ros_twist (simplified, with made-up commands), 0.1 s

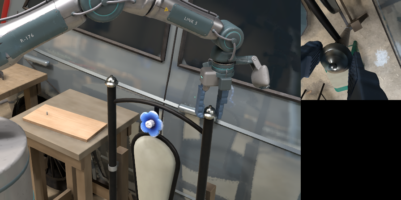R 355 -644 994, 0 1 -100, 35 -94 -1, 46. Base. Camera -802 -616 1623, 88 14 -46, 17 -99 3

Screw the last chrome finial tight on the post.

twist: {linear: {x: -0.047, y: 0.001, z: 0.000}, angular: {x: -0.02, y: 0.01, z: -2.15}}
gripper: {position: 0.036}
cmd_vel: {linear: {x: 0.000, y: 0.000}, angular: {z: 0.00}}
